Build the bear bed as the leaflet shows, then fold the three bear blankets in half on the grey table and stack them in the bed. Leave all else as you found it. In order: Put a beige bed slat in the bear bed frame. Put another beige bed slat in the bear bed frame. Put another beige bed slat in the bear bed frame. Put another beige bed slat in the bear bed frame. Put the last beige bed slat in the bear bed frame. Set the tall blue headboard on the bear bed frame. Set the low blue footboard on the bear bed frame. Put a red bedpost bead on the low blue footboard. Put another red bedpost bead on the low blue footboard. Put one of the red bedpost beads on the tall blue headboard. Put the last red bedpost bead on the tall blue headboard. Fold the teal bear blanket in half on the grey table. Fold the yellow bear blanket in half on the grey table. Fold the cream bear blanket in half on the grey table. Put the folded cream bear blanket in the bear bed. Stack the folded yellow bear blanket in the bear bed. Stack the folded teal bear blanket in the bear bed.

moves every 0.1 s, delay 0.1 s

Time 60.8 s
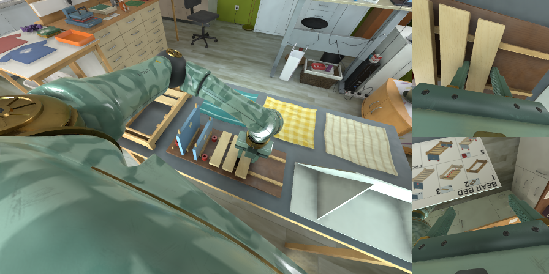C556 R651541258510594468593480470110e613492210 L540631314501600500591499459045e476555344 E537556

L500499499500500500460
L500500500500500500490
L500500500500500500490
L500500500500500500490
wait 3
L499494500
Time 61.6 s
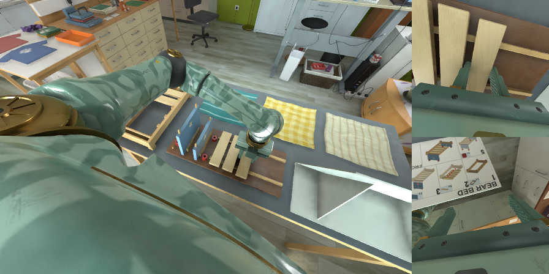C556 R651541258510594468593480470110e613492210 L540631313500600499591499459039e476555343 E537556

L499488500
L500477499
L499467500
L495460503500499500500
L490456505500498500500
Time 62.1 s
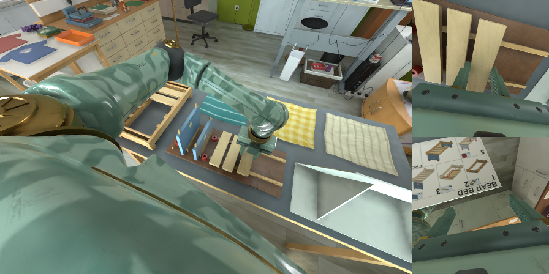C556 R651541258510594468593480470110e613492210 L539619314501600500591499459039e474546346 E537556

L487454508500498500500
L485455510500497501500
L481458512500495501500
L478461514500493501500
L473467518500489500500
